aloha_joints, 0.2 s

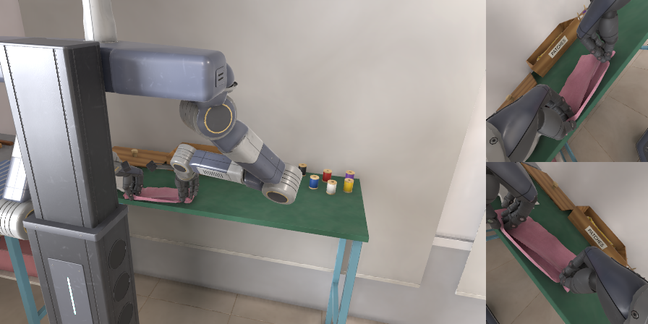R joints 46 43 -118 113 1 -70 65, 367 -18 16, 5 2 -100, 93 35 5, 0, tips 14 41 125, 22 47 125, 4 48 126, -13 47 122, -28 49 109. L joints -1 -25 -1 123 12 -61 -20, 339 149 14, 4 -2 -100, -94 33 -4, 0, tips 16 -30 125, 21 -46 123, 4 -43 123, -12 -47 121, -27 -49 109. Torso joints 597. Base. Camera -643 -456 631, 89 20 -40, 24 -97 4
[-0.018, -0.433, -0.015, 2.147, 0.217, -1.062, -0.347, 0.00, 0.016, -0.030, 0.125, 0.021, -0.046, 0.123, 0.004, -0.043, 0.123, -0.012, -0.047, 0.121, -0.027, -0.049, 0.109, 0.806, 0.744, -2.058, 1.967, 0.018, -1.219, 1.138, 0.00, 0.014, 0.041, 0.125, 0.022, 0.047, 0.125, 0.004, 0.048, 0.126, -0.013, 0.047, 0.122, -0.028, 0.049, 0.109, 0.597, 0.000, 0.000, 0.000]

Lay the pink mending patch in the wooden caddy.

[-0.021, -0.417, -0.011, 2.144, 0.224, -1.077, -0.354, 0.00, 0.017, -0.052, 0.117, 0.020, -0.043, 0.122, 0.005, -0.042, 0.123, -0.012, -0.047, 0.121, -0.027, -0.049, 0.109, 0.803, 0.745, -2.051, 1.962, 0.023, -1.220, 1.134, 0.00, 0.017, 0.063, 0.116, 0.020, 0.039, 0.121, 0.005, 0.041, 0.123, -0.013, 0.048, 0.122, -0.028, 0.050, 0.109, 0.597, 0.000, 0.000, 0.000]
